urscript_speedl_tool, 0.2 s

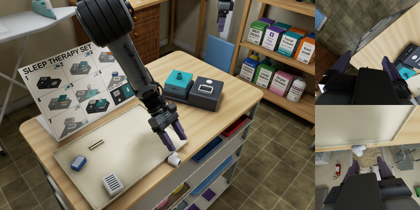R 76 667 580, 50 75 -43, 63 2 78, 57. L 325 516 1234, 0 100 0, -15 0 -99, 94. Base. Camera 742, 1 65 76, 100 -1 0

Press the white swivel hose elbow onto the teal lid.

speedl(in_tool([-0.023, -0.066, 0.043, 0.03, -0.13, -0.42]), a=5) # right
rq_move(101) # right
speedl(in_tool([0.000, 0.000, 0.000, 0.00, 0.00, 0.00]), a=5) # left
rq_move(0) # left
set_base([0.000, 0.000, 0.00])
